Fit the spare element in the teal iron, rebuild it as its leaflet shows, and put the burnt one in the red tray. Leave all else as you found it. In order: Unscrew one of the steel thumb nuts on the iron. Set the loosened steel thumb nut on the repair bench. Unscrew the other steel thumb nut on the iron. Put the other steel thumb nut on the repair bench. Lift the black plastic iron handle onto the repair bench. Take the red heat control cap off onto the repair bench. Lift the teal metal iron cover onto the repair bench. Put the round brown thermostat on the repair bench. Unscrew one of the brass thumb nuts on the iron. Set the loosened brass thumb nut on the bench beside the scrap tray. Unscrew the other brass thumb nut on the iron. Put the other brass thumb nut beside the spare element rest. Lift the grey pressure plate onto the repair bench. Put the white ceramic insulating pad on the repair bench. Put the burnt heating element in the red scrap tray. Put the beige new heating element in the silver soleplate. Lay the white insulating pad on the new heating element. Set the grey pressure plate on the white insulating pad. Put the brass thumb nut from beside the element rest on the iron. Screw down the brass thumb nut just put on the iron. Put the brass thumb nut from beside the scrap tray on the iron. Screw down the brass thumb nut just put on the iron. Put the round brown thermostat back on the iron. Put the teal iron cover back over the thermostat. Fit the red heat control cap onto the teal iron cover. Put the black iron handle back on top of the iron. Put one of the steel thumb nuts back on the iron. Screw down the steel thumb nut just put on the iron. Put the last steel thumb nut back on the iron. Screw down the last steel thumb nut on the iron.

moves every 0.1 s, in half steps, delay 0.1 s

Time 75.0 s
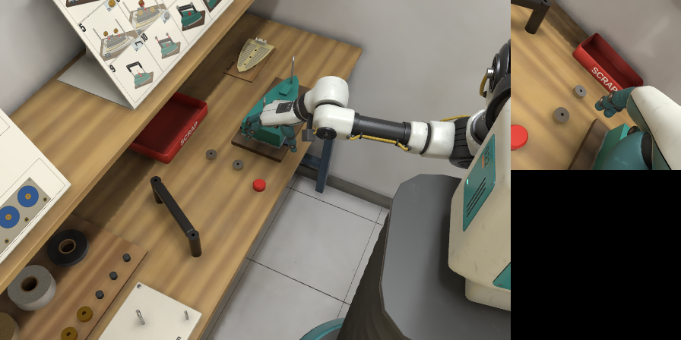C553 R518734457489599509406487531096t515488623i523606624m506606625r490540566l478539560e622694421

R509462597502512501500
R502490607496510495500
R500514613492508491500
R505534609490508487500
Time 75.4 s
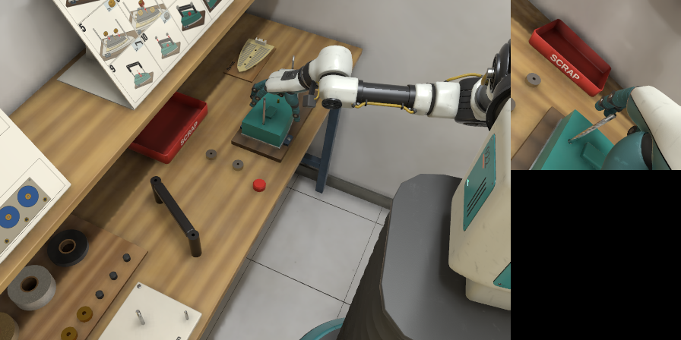C553 R519732478492599507408490538096t515488623i524606624m506606625r490540566l478539560e621683436

R510540598490510487500
R511546571490508490500
R509550544493506492500
R505548516498504496500
